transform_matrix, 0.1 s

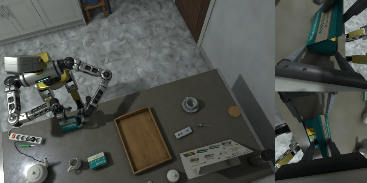R 386 31 131, 25 -3 -97, 96 -12 25, 44. L 408 119 63, -8 -64 -77, -99 12 0, 100. Base. Camera 1165 413 1784, -42 13 -90, 37 93 -4
right matrix: 0.122 0.962 0.245 0.386 0.993 -0.119 -0.028 0.031 0.002 0.247 -0.969 0.131; gripper: 0.044
left matrix: -0.095 -0.992 -0.079 0.408 -0.762 0.123 -0.636 0.119 0.641 0.000 -0.768 0.063; gripper: 0.100
base: 0.000 0.000 0.000

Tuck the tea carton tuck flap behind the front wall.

right matrix: 0.122 0.963 0.240 0.369 0.993 -0.118 -0.029 0.034 0.000 0.242 -0.970 0.114
left matrix: -0.094 -0.993 -0.078 0.409 -0.762 0.122 -0.636 0.119 0.641 0.000 -0.767 0.062; gripper: 0.096
